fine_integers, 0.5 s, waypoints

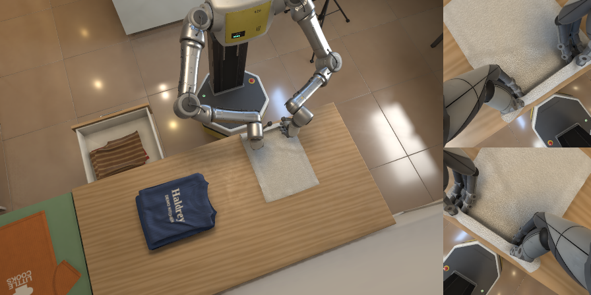R 539 -86 830, -68 8 -73, 73 9 -68, 3, tips 17 40 135, 25 59 136, 7 59 135, -12 58 131. L 536 78 829, -69 -8 -72, -73 8 68, 3, tips 17 -41 134, 25 -60 136, 6 -60 135, -11 -56 131. Base. Camera 1081 -469 2459, -31 11 -94, 33 94 0
53901,-8557,83016,-16982,-17924,5856,269,1679,4014,13459,2502,5888,13617,657,5917,13493,-1174,5850,13144,53575,7780,82879,16993,-17814,-5919,278,1697,-4120,13446,2533,-6028,13577,602,-6007,13516,-1109,-5648,13080,0,0,0

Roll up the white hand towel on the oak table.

54019,-8572,83128,-18516,-19868,3504,1223,1658,3668,13430,2506,6589,13495,663,6501,13518,-1175,6556,13149,53870,7707,83014,18526,-19726,-3576,1277,1660,-3570,13411,2478,-6478,13512,702,-6407,13516,-1110,-6576,13089,6,-10,1
